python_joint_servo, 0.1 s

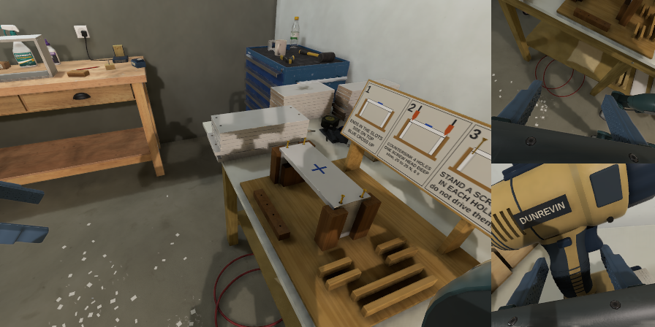R joints -11 54 38 55 -10 -11 -113, 320 -899 105, 51 -84 -16, -86 -50 -13, 69. L joints 57 57 -38 114 -78 77 -25, 446 162 253, 20 -68 -71, -96 -27 -1, 80. Torso joints 389. Base. Head -22 36. Camera 111 -32 513, 76 -30 -58, -37 -93 0
right.servo_j([-0.197, 0.940, 0.655, 0.958, -0.179, -0.190, -1.970])
right.gripper.move(0.069)
left.servo_j([0.997, 0.996, -0.655, 1.982, -1.361, 1.349, -0.442])
left.gripper.move(0.080)
torso.move(0.389)
base.move(0.000, 0.000, 0.000)
head.move(-0.379, 0.620)

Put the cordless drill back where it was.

right.servo_j([-0.200, 0.940, 0.651, 0.958, -0.178, -0.193, -1.970])
right.gripper.move(0.095)
head.move(-0.379, 0.621)
